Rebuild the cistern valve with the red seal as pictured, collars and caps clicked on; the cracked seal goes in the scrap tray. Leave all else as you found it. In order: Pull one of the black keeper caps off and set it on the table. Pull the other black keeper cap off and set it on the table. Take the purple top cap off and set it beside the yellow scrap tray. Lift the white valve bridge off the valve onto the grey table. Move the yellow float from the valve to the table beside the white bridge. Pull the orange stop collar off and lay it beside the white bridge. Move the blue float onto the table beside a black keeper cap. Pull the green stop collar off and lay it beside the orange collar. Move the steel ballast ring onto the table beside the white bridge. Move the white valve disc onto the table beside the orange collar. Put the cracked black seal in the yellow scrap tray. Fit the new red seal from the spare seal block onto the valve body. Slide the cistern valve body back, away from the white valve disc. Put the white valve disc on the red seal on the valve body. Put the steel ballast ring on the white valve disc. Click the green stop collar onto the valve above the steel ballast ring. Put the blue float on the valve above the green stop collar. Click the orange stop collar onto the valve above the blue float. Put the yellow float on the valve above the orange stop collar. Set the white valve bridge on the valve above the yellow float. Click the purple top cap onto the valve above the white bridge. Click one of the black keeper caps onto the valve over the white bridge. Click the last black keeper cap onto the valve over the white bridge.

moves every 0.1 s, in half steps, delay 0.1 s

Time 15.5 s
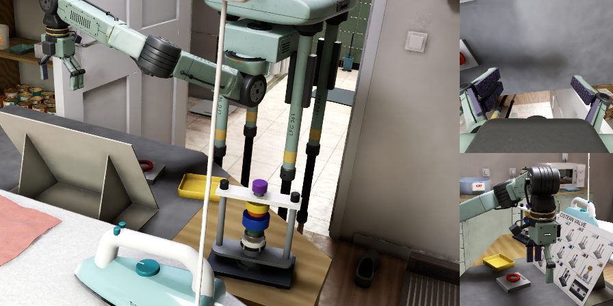C525 R383639638500600500413500549120e461600599

hold
R511494487
R531486468500498500500
R554480442500496500500
R571476426500494500460e575488445
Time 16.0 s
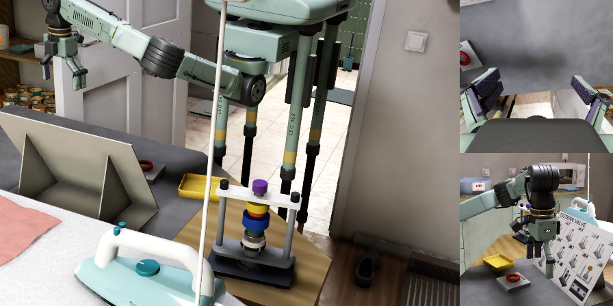C525 R389636632500600500412500548120e467599593

R577476418500494500460e586488445
R582474413500494500460e590490448
R582478413501494498460e590496454
R582478413501494498460
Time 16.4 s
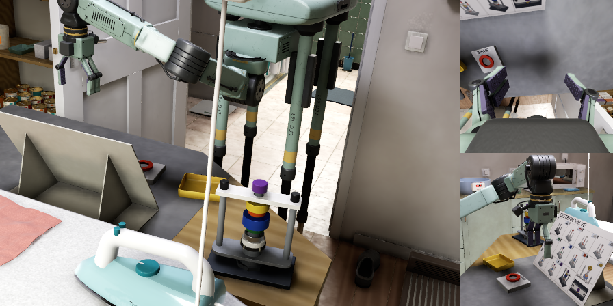C525 R405631615499600500410499544094e485597583

R582480415500496498460
R581480415500496498460
R580480413500494498460e587502477
R580482413500494498500e585500484
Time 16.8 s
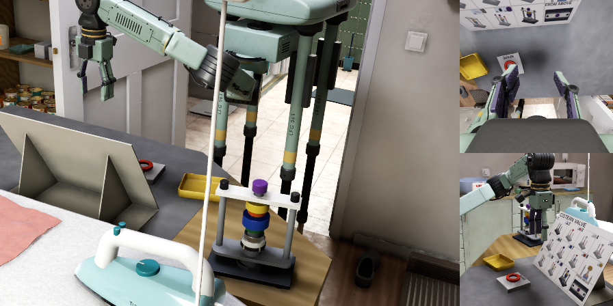C525 R422627597499600500409499541057e504598576

R582482413500494498500e583504486
R583482410500494498500e582510489
R582482413500494498500e584492500
R582484413500494498500e585482511
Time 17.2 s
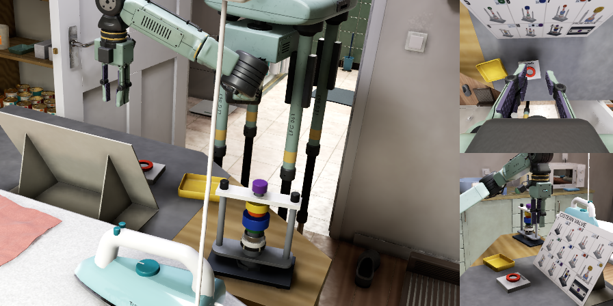C525 R439623579500600500407499537035e521599574

R582484415500494500500e577488511
R581486415500494500500e565504505
R580486413500494498500e560502508
R580486413500494498500e556482520
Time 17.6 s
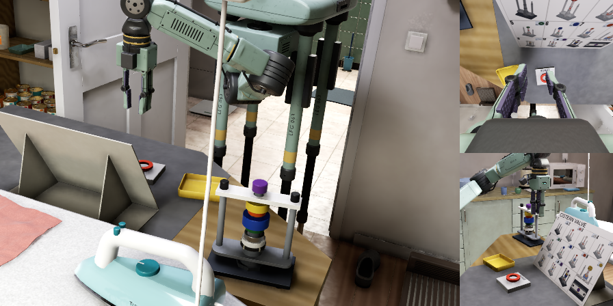C525 R455620561499600501406499533035e536598576

R582486413500494498500e552484520
R584486412498494500500e544494514
R580492413498496500500e535506508
R580492413500496498500e524504507
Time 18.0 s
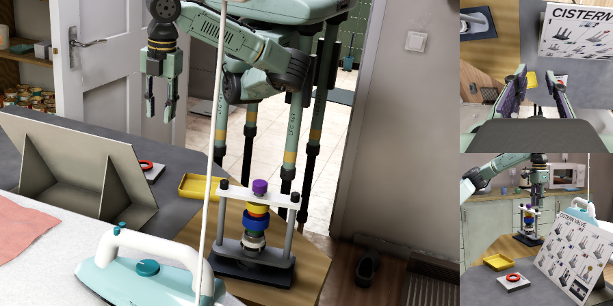C525 R472618544499600500404499529035e546597579

R582492413500494498500e520498508
R581494415498494499500e514494507
R582498413498494500500e510494506
R580502413498494500500e500496502
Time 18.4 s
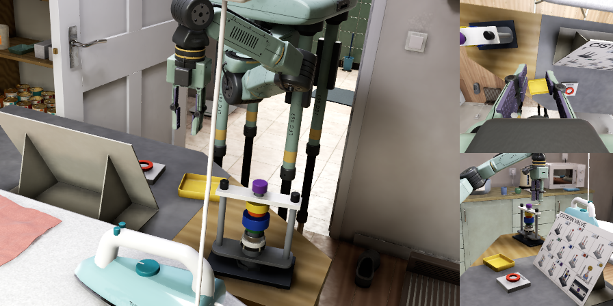C525 R489616526500600501403499526035e549596580

R580506413498494499500e493500497
R575512418498494499500e486506493
R560522432e487510491
R542532451498496499500
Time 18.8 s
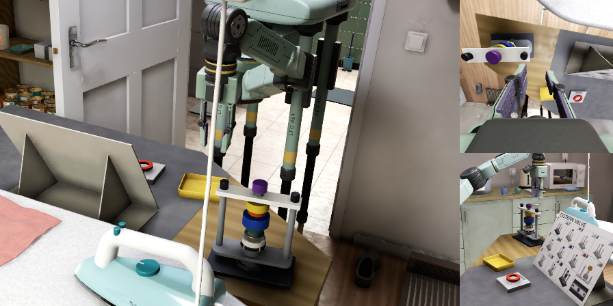C525 R505619510499600501402499522035e547597579

R522532472
R508522490
R500510498
R498502500500500500500
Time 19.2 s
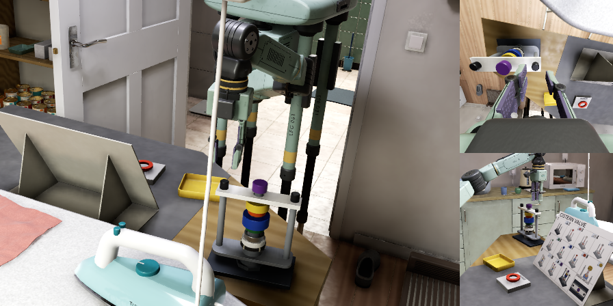C525 R508623506500600500402500521035e547600578

hold
hold
R501522504
R503546505
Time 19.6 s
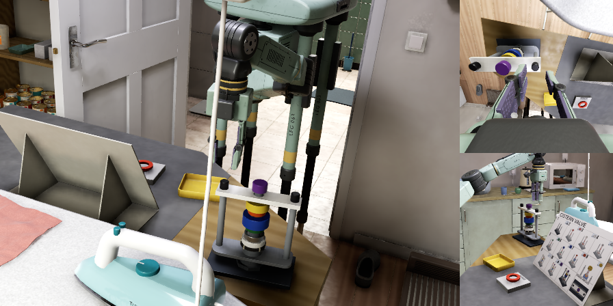C525 R508625506500600500402500521035e548600578

R503560503
R500556502e530526503
R499540502
R502520501
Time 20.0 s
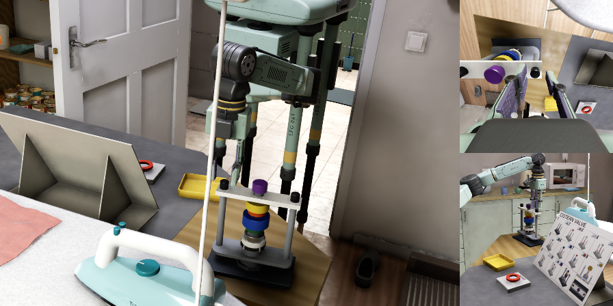C525 R508636507500600500402500521035e554606578

hold
hold
R500498500500500500474
hold
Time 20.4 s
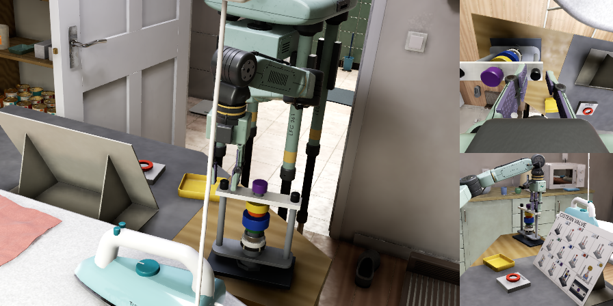C525 R508637507500600500402500521034e555606578

hold
hold
hold
hold
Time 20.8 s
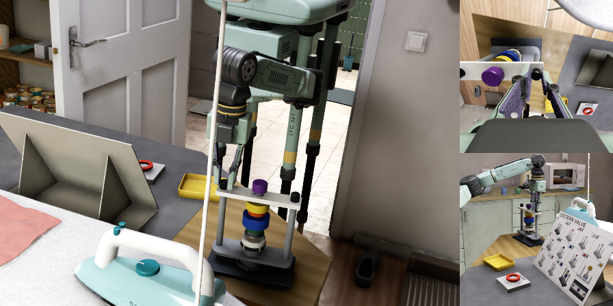C525 R509637507500600500402500521018e555606578

hold
hold
R498498500
R498488500
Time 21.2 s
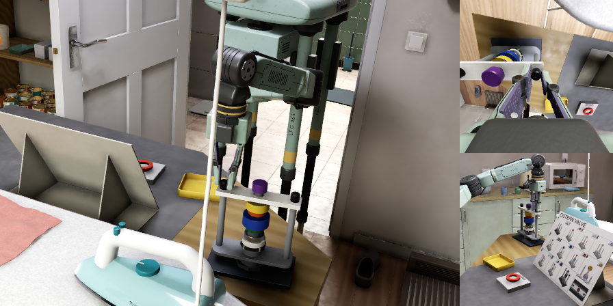C525 R509637507500600500402500521017e555606578

R498480500
R498480500
hold
hold
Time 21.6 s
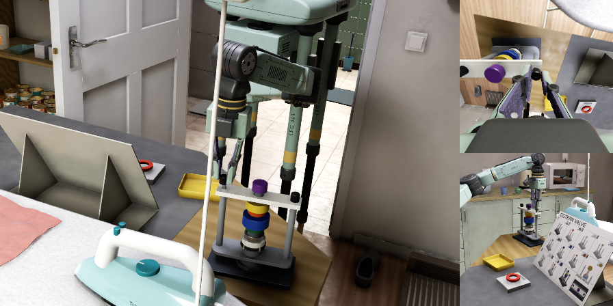C525 R508633507500600500402500521017e553605578

hold
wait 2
R494484499
R484474500
R466490502
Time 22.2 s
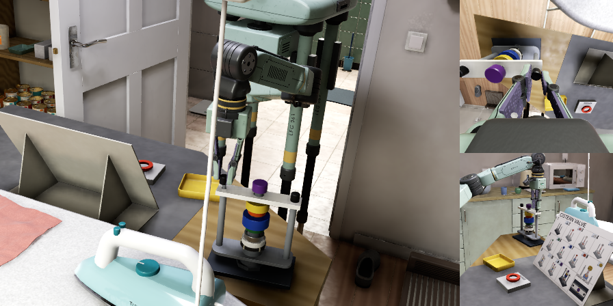C525 R507632507500600500402500521017e551604578

R451524503
R443560501e491524490
R445582501
R451596501
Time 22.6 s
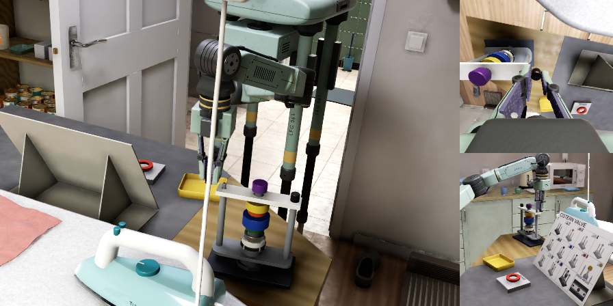C525 R498638507500600500402500521017e548608575

R457602502
R466604502e508550492
R472606503e509548494
R482606500e506550492
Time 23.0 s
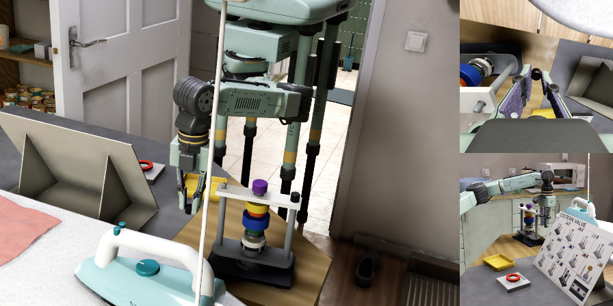C525 R489660508500600500402500521017e549618573

R487606499e509554496
R492594500e507548496
R496572501e508534500
R498548500e504526499
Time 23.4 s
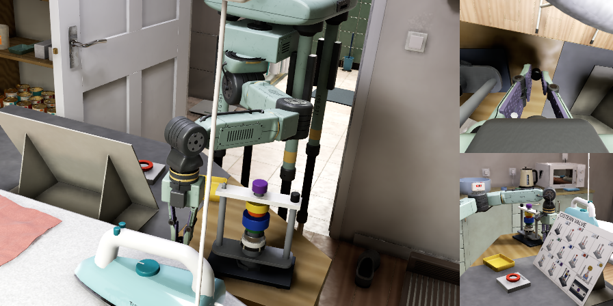C525 R487680508500600500402500521017e550628572

R500528500e504518501
Re502506501
R500506500
hold
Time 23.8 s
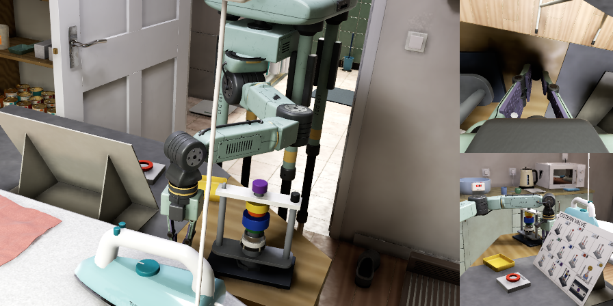C525 R487685508500600500402500521017e550630572

hold
R500504500
R500502500500500500513
hold
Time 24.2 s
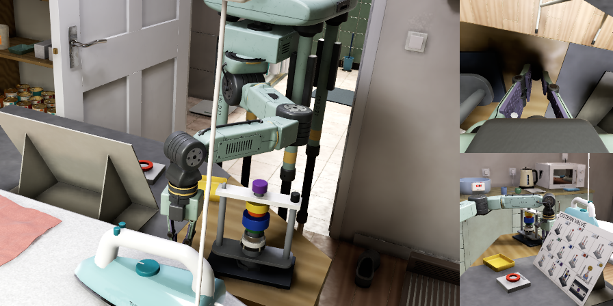C525 R487685508500600500402500521019e550630572

R500500500
hold
R500494500
R500472500
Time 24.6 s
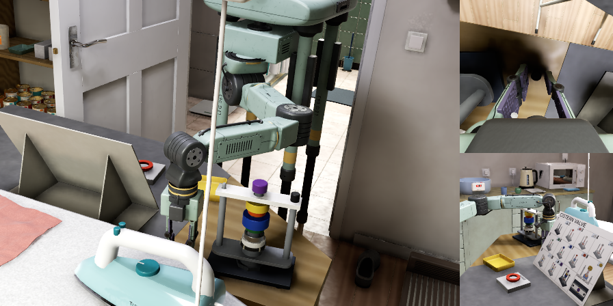C525 R487685508500600500402500521030e550630572

R500444500
R500412500
R500394500e486446501
R500388500e482438504
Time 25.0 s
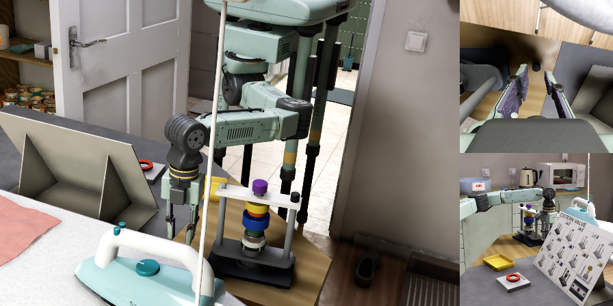C525 R487669508500600500402500521031e549622572

R502386500e479438505
R506388501e477442506
R514390499e480446509
R535396494e489450513
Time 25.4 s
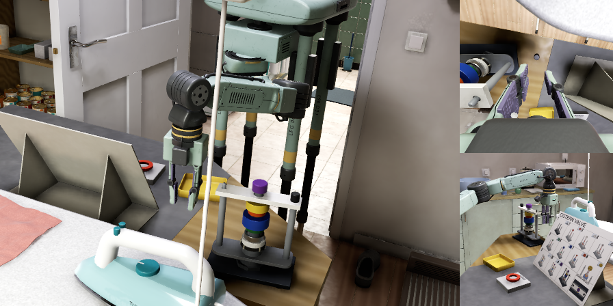C525 R488645508500600500402500521031e545610573

R557406490500500500504e497454513
R579424487e512462518
R593442486e521472518
R605456483e527478518
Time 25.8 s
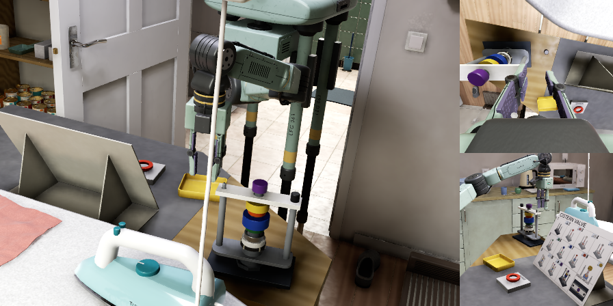C525 R503629505499600500402499521035e547602577

R607470483e528486516
R611480482e528490514
R613490483e528496512
R613500483e525500510
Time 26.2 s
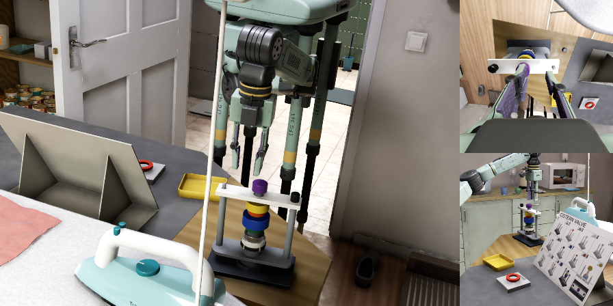C525 R526624502499600500402499521035e552600580

R607508483e522504507
R593518484e522508505
R569526490e521512503
R537524493
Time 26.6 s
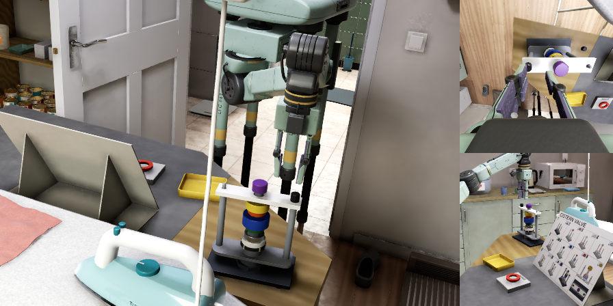C525 R544627499499600500402499521035e557601581

R514514497
R500506500
hold
hold
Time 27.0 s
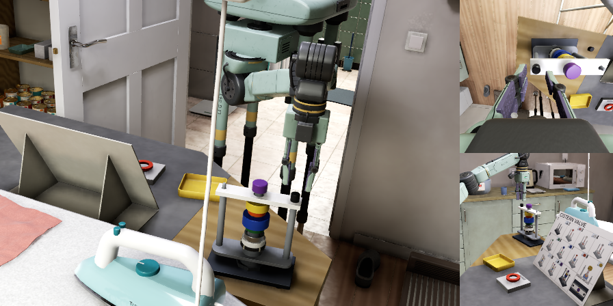C525 R546629499500600500402500521035e558603581

hold
R498514500
R498528500
R500538500
R500538500
